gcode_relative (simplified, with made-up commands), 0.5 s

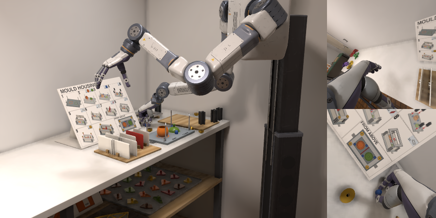R 439 -505 15, -6 -11 -99, 88 -47 0, 6, tips 15 31 124, 16 58 125, 6 44 72, -10 40 63, -21 39 57. L 623 37 341, 0 0 -100, -100 0 0, 96, tips 15 12 123, 21 -106 124, 4 -106 125, -13 -107 122, -28 -104 102. Base. Camera 662 1712 666, -14 -96 -25, -99 14 0

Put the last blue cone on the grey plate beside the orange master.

T1 G91 G1 X0.0 Y0.2 Z26.9 A0.0 B0.0 C0.0 S0.0
T1 M100 (middle) 0.1 0.3 -4.8
T1 M100 (ring) 0.1 -0.1 -4.7
T1 M100 (little) 0.3 0.3 -3.1
